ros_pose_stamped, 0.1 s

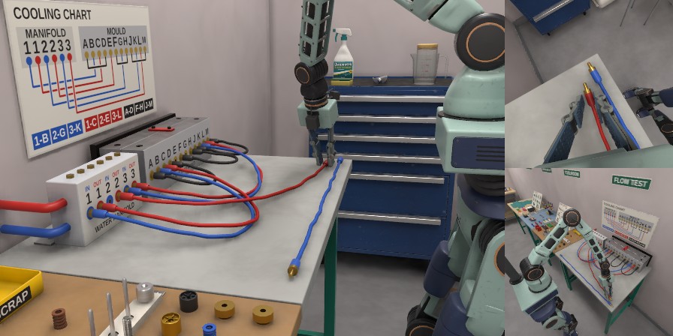R 381 -302 24, -9 -34 -94, -97 25 0, 24. Base. Camera 185 1081 398, 28 -92 -28, -96 -28 -3
pose: {position: {x: 0.3813, y: -0.3019, z: 0.0240}, orientation: {x: 0.605, y: -0.777, z: 0.107, w: 0.141}}
gripper: {position: 0.0235}
base: {forward: 0.0000, left: 0.0000, turn_left: 0.000}

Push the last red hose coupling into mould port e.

pose: {position: {x: 0.3813, y: -0.3019, z: 0.0225}, orientation: {x: 0.605, y: -0.776, z: 0.104, w: 0.142}}
gripper: {position: 0.0238}
